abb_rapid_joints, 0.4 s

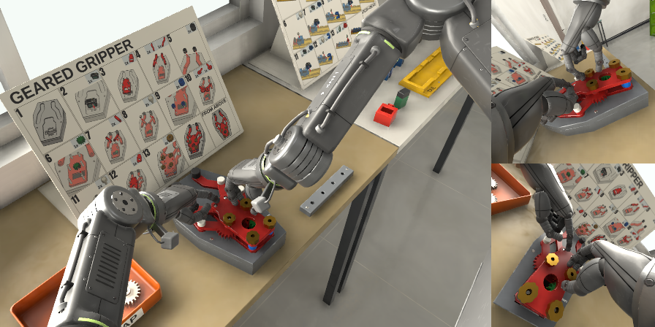R joints 118 26 -131 121 59 -62 111, 488 -90 78, -2 0 -100, 99 -11 -2, 26, tips 12 20 104, 20 59 106, 5 58 106, -8 33 55, -18 33 50. L joints 81 26 -95 74 132 -48 -48, 539 -16 58, -21 -26 -94, -21 95 -21, 0, tips 28 -65 79, 24 -92 102, 5 -34 54, -8 -31 49, -19 -31 46. Torso joints 605. Base. Camera 199 316 701, 40 -56 -72, -80 -59 1
T_ROB_R: MoveAbsJ [117.9,26.1,-130.8,120.8,58.6,-61.8,111.4], vmax, fine, tool0;
T_ROB_R: g_MoveTo 25.9;
T_ROB_R: Set_thumb [12.1,20.0,104.5];
T_ROB_R: Set_index [20.0,58.7,105.6];
T_ROB_R: Set_middle [5.0,58.4,105.6];
T_ROB_R: Set_ring [-8.2,33.4,55.2];
T_ROB_R: Set_little [-18.3,32.6,50.1];
T_ROB_L: MoveAbsJ [81.4,25.9,-95.2,73.8,131.7,-48.3,-47.8], vmax, fine, tool0;
T_ROB_L: g_MoveTo 0.0;
T_ROB_L: Set_thumb [27.8,-65.3,79.2];
T_ROB_L: Set_index [24.0,-92.4,102.1];
T_ROB_L: Set_middle [4.5,-33.9,53.7];
T_ROB_L: Set_ring [-8.4,-31.3,49.5];
T_ROB_L: Set_little [-18.5,-31.3,45.8];
Set_torso [605.1];
Set_base [0.0,0.0,0.0];

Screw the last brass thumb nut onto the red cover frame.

T_ROB_R: MoveAbsJ [117.4,39.7,-133.6,115.5,78.5,-25.4,32.0], vmax, fine, tool0;
T_ROB_R: g_MoveTo 25.6;
T_ROB_R: Set_thumb [12.2,19.8,104.5];
T_ROB_R: Set_index [20.0,58.7,105.5];
T_ROB_R: Set_middle [5.0,58.4,105.5];
T_ROB_R: Set_ring [-8.2,33.4,55.3];
T_ROB_R: Set_little [-18.2,32.6,50.1];
T_ROB_L: MoveAbsJ [81.3,26.0,-95.2,73.9,131.7,-48.3,-47.9], vmax, fine, tool0;
T_ROB_L: Set_thumb [27.7,-65.9,79.8];
T_ROB_L: Set_index [23.9,-92.3,102.2];
T_ROB_L: Set_middle [4.5,-33.8,53.5];
T_ROB_L: Set_ring [-7.9,-31.5,49.8];
T_ROB_L: Set_little [-18.3,-31.4,46.3];
Set_base [0.1,0.0,0.0];
